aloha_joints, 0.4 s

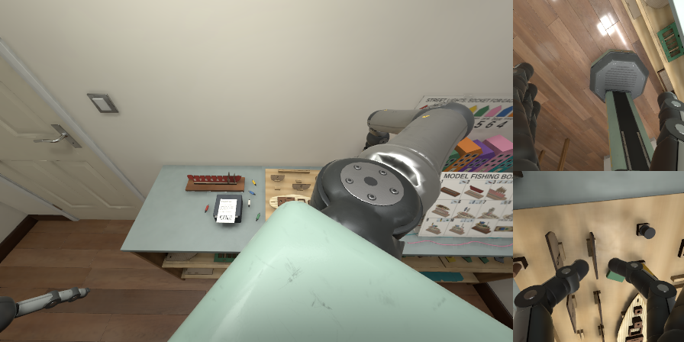R joints 86 107 -126 58 -65 22 -84, 50 -777 101, -10 13 -99, -60 79 16, 20, tips 0 -20 145, 23 103 129, 0 18 146, -23 103 129. L joints 125 45 -122 126 -71 16 -103, 432 222 303, 0 0 -100, 0 -100 0, 126, tips 0 76 145, 23 -74 147, 0 -74 147, -23 -74 147. Torso joints 840. Base. Head -51 49. Camera 102 -63 764, 41 -51 -75, -78 -63 0
[2.182, 0.790, -2.137, 2.205, -1.236, 0.272, -1.801, 1.00, 0.000, 0.076, 0.145, 0.023, -0.074, 0.147, 0.000, -0.074, 0.147, -0.023, -0.074, 0.147, 1.499, 1.873, -2.197, 1.014, -1.135, 0.390, -1.464, 0.16, 0.000, -0.020, 0.145, 0.023, 0.103, 0.129, 0.000, 0.018, 0.146, -0.023, 0.103, 0.129, 0.840, 0.000, 0.000, 0.000, -0.889, 0.850]

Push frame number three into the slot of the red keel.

[2.182, 0.791, -2.137, 2.205, -1.236, 0.272, -1.801, 1.00, 0.000, 0.076, 0.145, 0.023, -0.074, 0.147, 0.000, -0.074, 0.147, -0.023, -0.074, 0.147, 1.564, 1.814, -2.404, 0.982, -0.999, 0.459, -1.379, 0.10, 0.000, -0.016, 0.145, 0.023, 0.103, 0.129, 0.000, 0.014, 0.146, -0.023, 0.102, 0.129, 0.840, 0.000, 0.000, 0.000, -0.887, 0.850]
